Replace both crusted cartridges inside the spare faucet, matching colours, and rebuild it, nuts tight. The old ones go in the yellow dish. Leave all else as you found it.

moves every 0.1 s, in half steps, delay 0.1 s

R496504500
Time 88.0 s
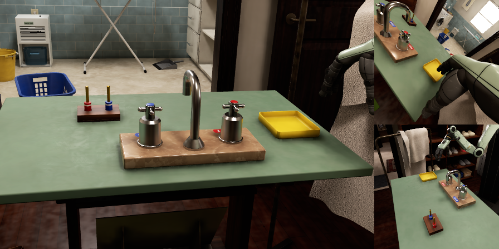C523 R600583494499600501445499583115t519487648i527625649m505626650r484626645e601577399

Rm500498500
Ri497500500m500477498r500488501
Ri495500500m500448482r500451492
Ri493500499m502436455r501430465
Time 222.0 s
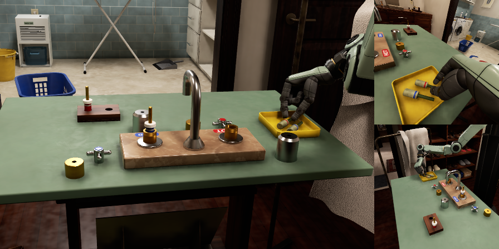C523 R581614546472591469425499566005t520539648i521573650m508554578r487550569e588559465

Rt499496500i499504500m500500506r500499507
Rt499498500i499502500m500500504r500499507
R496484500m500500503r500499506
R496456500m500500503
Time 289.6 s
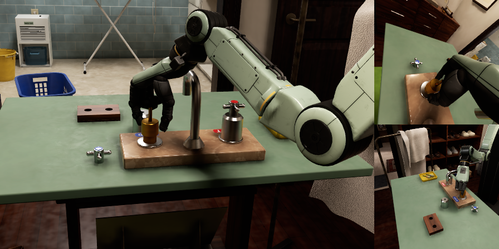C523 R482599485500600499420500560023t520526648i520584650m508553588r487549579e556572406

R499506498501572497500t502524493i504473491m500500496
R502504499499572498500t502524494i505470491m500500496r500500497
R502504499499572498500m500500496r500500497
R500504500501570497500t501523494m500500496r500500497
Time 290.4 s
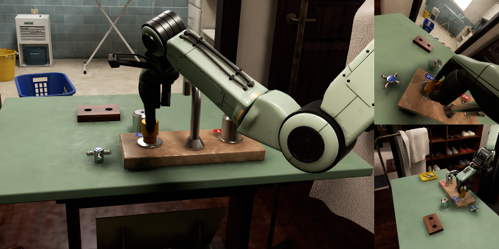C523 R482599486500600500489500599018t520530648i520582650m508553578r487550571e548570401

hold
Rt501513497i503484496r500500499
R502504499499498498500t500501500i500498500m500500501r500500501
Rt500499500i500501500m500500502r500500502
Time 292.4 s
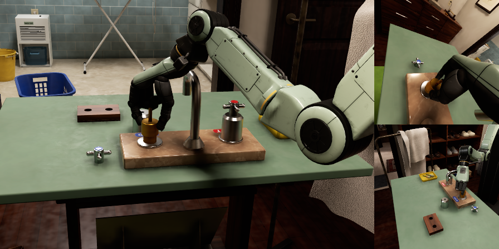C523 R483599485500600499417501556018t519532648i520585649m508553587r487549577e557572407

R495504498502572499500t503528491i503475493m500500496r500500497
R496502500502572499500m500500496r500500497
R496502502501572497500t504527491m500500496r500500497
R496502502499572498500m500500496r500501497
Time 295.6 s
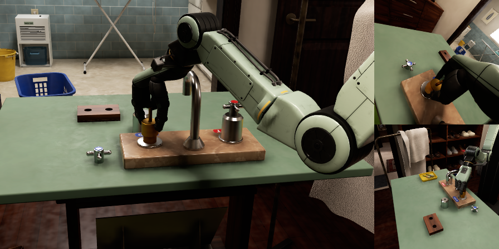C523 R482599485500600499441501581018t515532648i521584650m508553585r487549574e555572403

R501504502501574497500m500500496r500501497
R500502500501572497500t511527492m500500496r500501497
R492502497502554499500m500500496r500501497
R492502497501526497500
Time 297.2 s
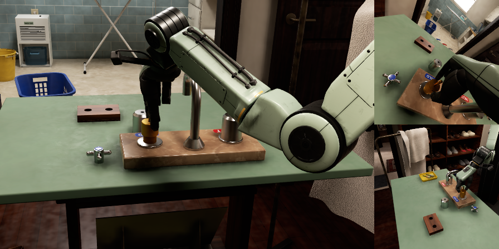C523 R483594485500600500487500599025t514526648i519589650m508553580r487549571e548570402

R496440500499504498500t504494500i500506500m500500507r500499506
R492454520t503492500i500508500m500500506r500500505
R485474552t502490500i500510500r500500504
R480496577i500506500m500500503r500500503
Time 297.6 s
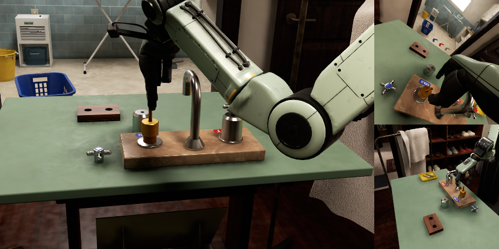C523 R482583490500600500489500599038t518518648i519598650m508552588r487549578e542565408

R475512590t501496500i500502500
R475524593i500499500
R475534590i500498500
R481552574
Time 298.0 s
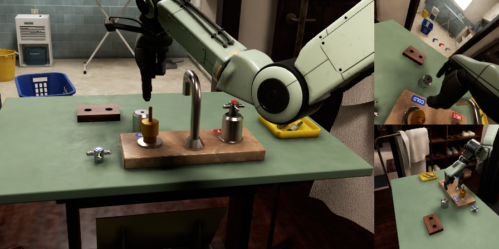C523 R477587510501600499489502599043t519513648i519599650m508552589r487548579e537555420

R485574556
R490566534
R495532513
hold
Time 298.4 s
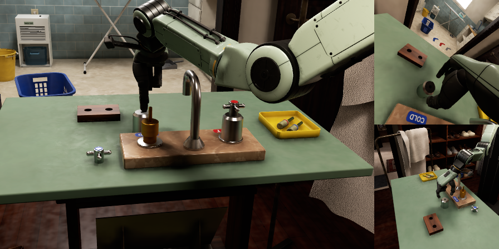C523 R475598519501600499489501599043t519514648i519599650m508552589r487548579e536551424

hold
hold
hold
hold
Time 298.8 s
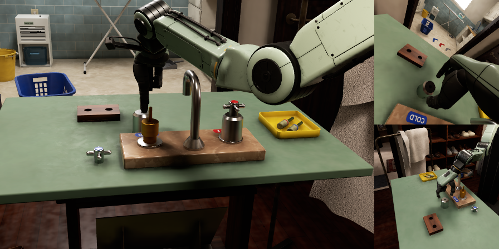C523 R475598518500600499489501599043t519514648i519598650m508552589r487548579e536552423

R495508503
hold
hold
R496508502
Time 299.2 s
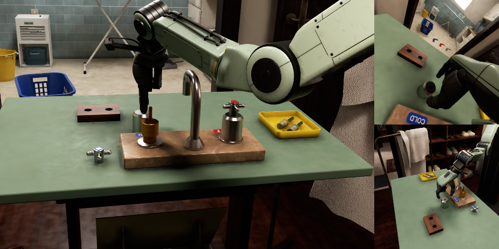C523 R475598519500600500489500599043t519514648i519598650m508552589r487548579e536551424

R496522500
R496536500t500503500i500498500
R494542501t500502500i500499500
R494542501t500506500i500495500m500500499
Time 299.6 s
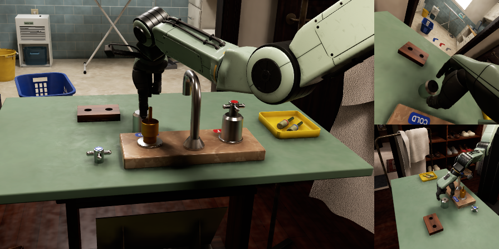C523 R475604519500600499489501599040t519515648i519597650m508552589r487548579e536551424

R496530500t500501500i500499500m499500500
R496518500t500504500i500496500
Rt500504500i500495500m500500501
hold
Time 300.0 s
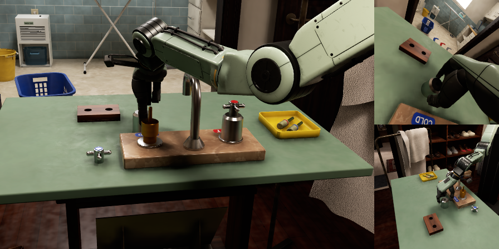C523 R474608519500600499489501599034t519519648i519593650m508552589r487548579e536551424

Rt500503500i500495500
Rt500503500i500496500
Ri500501500
Rt501504500i501496500m500500499
Rt501509499i501490499m500500497r500500497
Rt501513498i502484497m500499496r500500496
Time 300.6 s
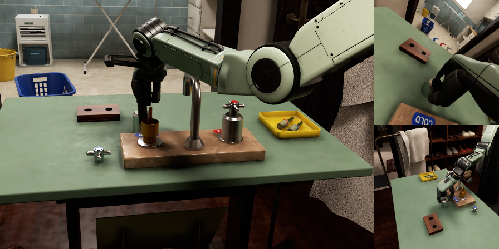C523 R474608519500600500489500599029t520522648i520590650m508552588r487548579e536551423

R496500502t501513498m500500496
R497476499t501515497i502484497m500500496r500500497
R498446496i502485498m500500496r500500497
R498430492m500500496r500500497
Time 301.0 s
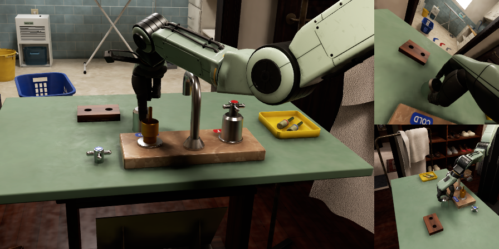C523 R475602518500600500489500599028t520523648i520588650m508552583r487548574e536552423

R499428485t501515498m500500496r500501497
R503428474m500500496r500501497
R506430462
R509436446m500501497r500501497
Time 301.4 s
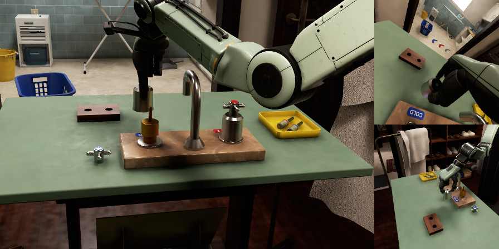C523 R476585512499600500489500599028t520523648i520588650m508552578r487549570e536554421

R513442431
R516450420
R518460415m500501499r500502499
R516478419
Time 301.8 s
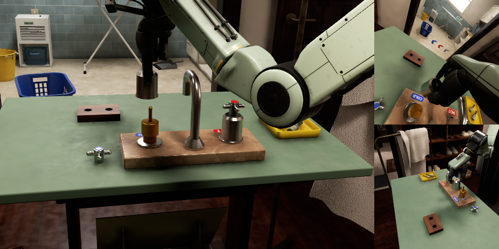C523 R480572495499600500489500599028t520523649i520588650m508553576r487551568e538560412

R513492431
R505500460
R498504487
hold
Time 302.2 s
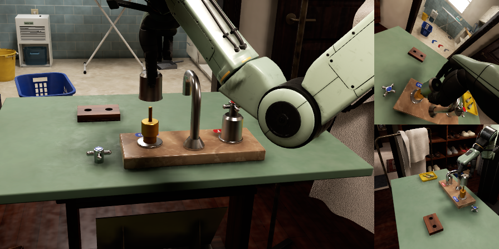C523 R482571485500600500489500599029t520523649i520588650m508554576r487552568e540563407

hold
hold
hold
hold
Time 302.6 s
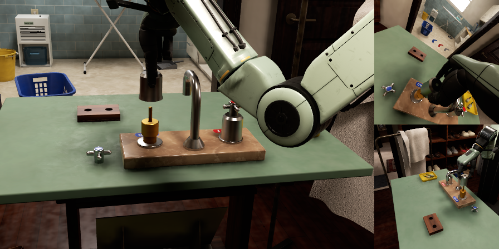C523 R482571486500600500489500599029t520523649i520588650m508554576r487552568e539563408

R496502500
hold
hold
hold
R498528501
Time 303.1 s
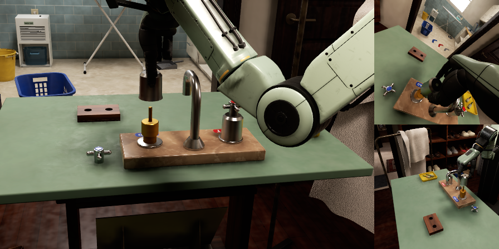C523 R482571486500600500489500599029t520523649i520588650m508554576r487552568e539563408

R498552501
R496562502
R496560502
R496558502
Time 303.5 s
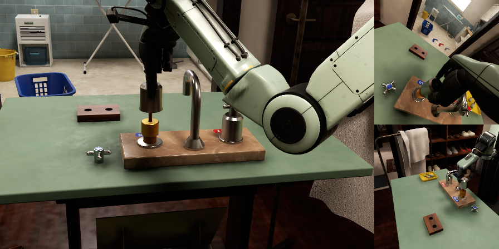C523 R482581486500600499489501599029t520523649i520588650m508554576r487552568e543566405

R496556502
R496540500
R497524499
R497516499
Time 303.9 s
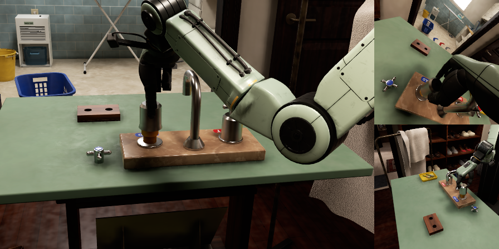C523 R482590486500600499489501599029t520523649i520588650m508554576r487552568e546568403

R496514502
R496510502
hold
hold
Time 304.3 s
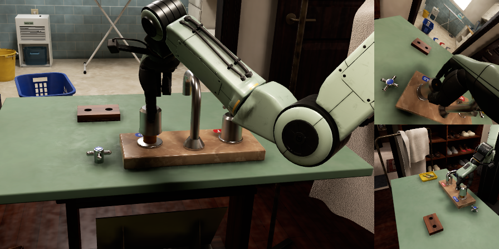C523 R482592486500600500489500599029t520523649i520588650m508554576r487552568e546569403

hold
R496522500
R496540500
R497536499
R498522501t500511498i501489498
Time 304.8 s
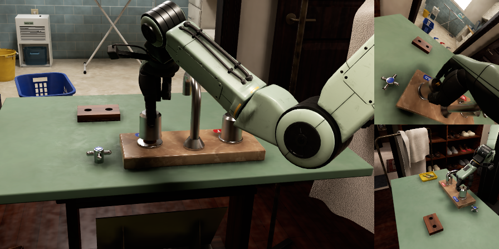C523 R482597486500600499489501599029t520523649i520588650m508554576r487552568e548570402

R498512501t500504500i500496500
R496508502t500499500i500501500
hold
Rt500499500i500501500
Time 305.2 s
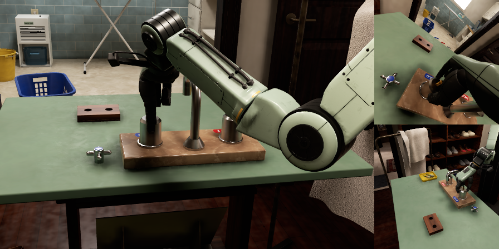C523 R482599486500600500489500599032t520521649i520590650m508554576r487552568e548570402

Ri500501500
R497506499t500497500i500503500
Rt500494500i500506500m500499504r500498503
Rt500492500i500508500m500499507r500497507
Rt500495500m500500507r500497508
Rm500500507r500498507
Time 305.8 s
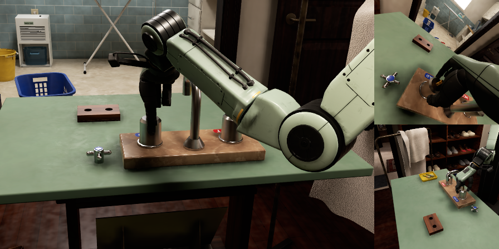C523 R483599486500600500489500599041t520514649i520597650m508553581r487549572e548570402

R496500502m500500507r500500505
R496476502
R496452500t500503500i500499500m500500503r500500502
R496442500t500507500i500495500
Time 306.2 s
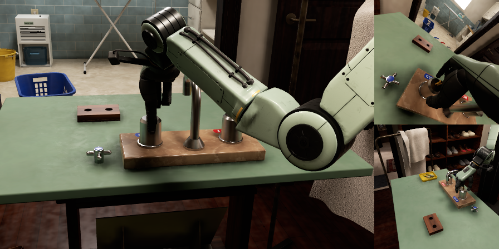C523 R483594486500600500489500599043t520513649i520599650m508553589r487549579e547569403

R493446499499498498500t500510500i500492500
R474466493499480498500t500511500i500490500
R452494484500462500500t500501500i500498500
R436514478500448500500t500498500i500500499
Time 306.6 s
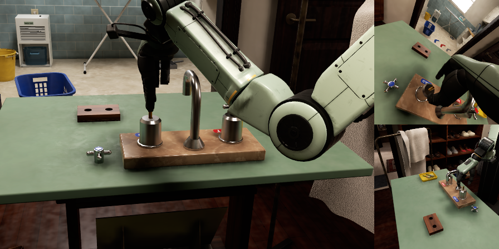C523 R479584484500600500478500598028t520524649i520590650m508553589r487548579e544567404

R429526475498440501500t500499500i500497500
R430532476498438501500t500500499i500498500
R437536480498438501500t500505499i500495499m500500499r500500499
R445540483499440503500t500501500i500499500m500500501r500500501
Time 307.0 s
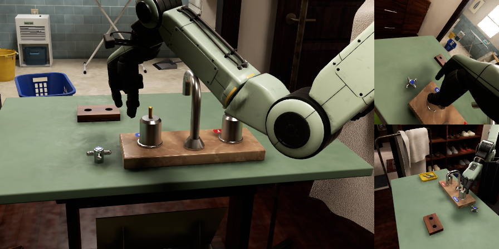C523 R465589479501600500437501578029t520522648i520589650m508553589r487548579e542566406

R452546484499446503500t500504500i500496500
R458564487499468503500m500500501r500500501
R465578488t500504500i500496500
R479556493t500499500i499500500
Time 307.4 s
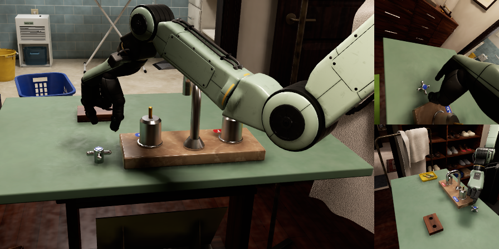C523 R455600475501600500416501554023t520526648i520585650m508552590r487548580e541565407

R490522498t500504500i500494499m500500499r500500499
Rt499500500i500499500m499500500r500500499
Ri500499500
Rt500506499i501495499m500500499r500500499
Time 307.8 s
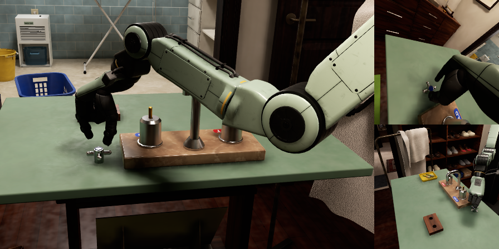C523 R453604474500600500416500554020t520528648i520582650m508552589r487548579e542565406

R496506502t500500501i500501500m501500500r500500501
R496508502t500501500i500499500r500500501
R497508504t500498501i499503501m500500501
hold
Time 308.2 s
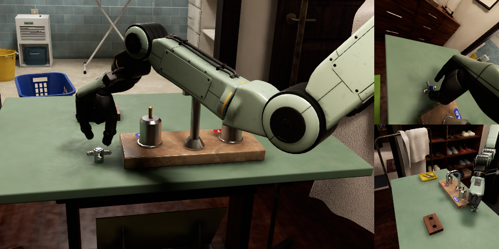C523 R453605474500600500416500554018t519529649i520582650m509552589r487548580e542565406

hold
hold
hold
R497524499
R497542499t500504500i500497500
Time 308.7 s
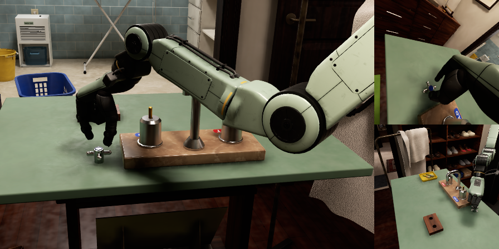C523 R453605475500600500416500554019t519529649i520583650m508552590r487548580e542565406

R497550499t500505499i500496499r500500499
R496546500500502500500t500509498i501492498m500500497r500500497
R497536499t500503500i500497500m499500500r499500500
R497520499t500502501i500498501m500500501r500500501
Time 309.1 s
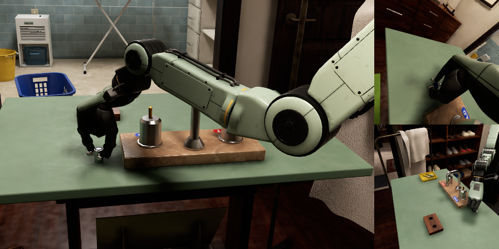C523 R453614474500600499416500555010t519535648i521577649m508552588r487548578e543566405

Rt500501501i499504501
R496506502t500504500
Rt500505500
Rt500505500
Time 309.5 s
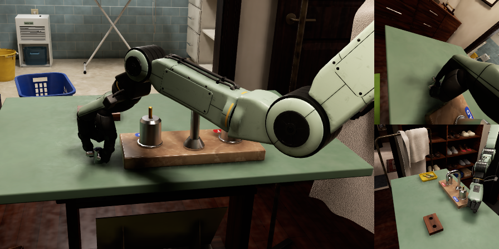C523 R453616474500600500416500555009t519538649i520580650m508552590r487548580e543566405

Rt500505500
Rt500505500
Rt500505500
Rt500502499i500496499m500500499
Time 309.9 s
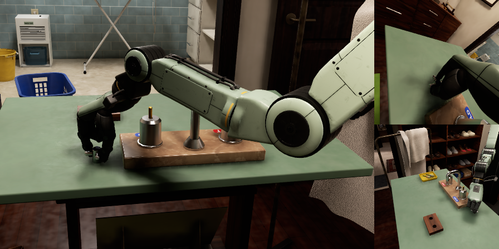C523 R454616474500600500416500555005t520543649i520581650m508552590r487548580e543566405

R496500502t500505498i501491498m500500497r500500498
R498476501t501508496i502488497m500499496r500500496
R499450503t501509497m500500496
R504436503t501510497m500500496r500500496
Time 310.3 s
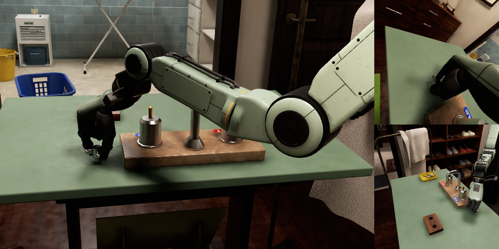C523 R454611474500600500416500555003t520543648i521579650m508552587r487548577e543566406

R510432506i501491498m500500496r500500497
R518432509m500500496r500500497
R529434513m500500496r500501497
R542438517
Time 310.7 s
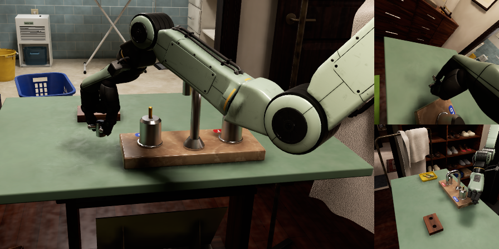C523 R458595476500600500416500555003t520543648i520579650m508552582r487548573e543565407

R556442524m500500496r500501497
R569452526
R577464529m500501497r500501497
R574480528499498498500
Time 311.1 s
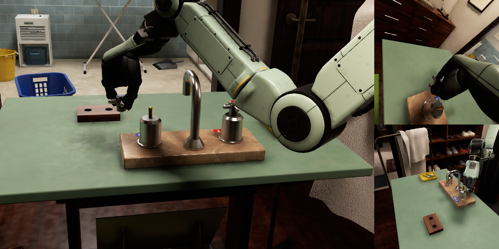C523 R472583481499600500416499555003t520543648i520579650m508552577r487550570e548567410

R561494524
R534502514m500501499r500501499
R509504505
hold
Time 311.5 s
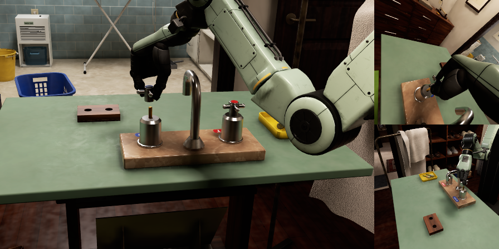C523 R483580485499600500416499554004t520543648i520579650m508554576r487551568e553568412

hold
R496504500499500498500
hold
R498510501
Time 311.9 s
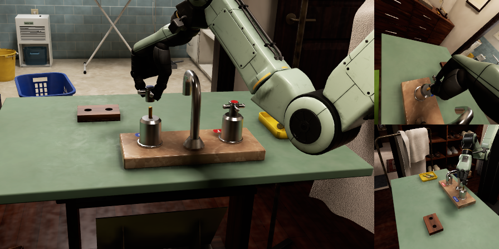C523 R483580485500600500416500554004t520543648i520579650m508554576r487551567e552568412

R498520501
R498524501
R498518501
R498514501
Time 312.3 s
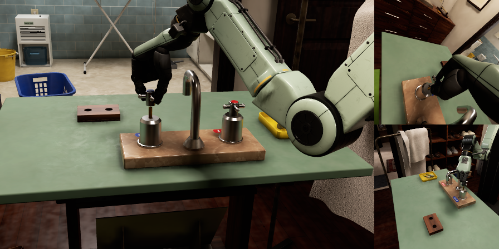C523 R483584485500600500416501554004t520543648i520579650m508554575r487551567e553569411

R496512502
R496510500
hold
hold
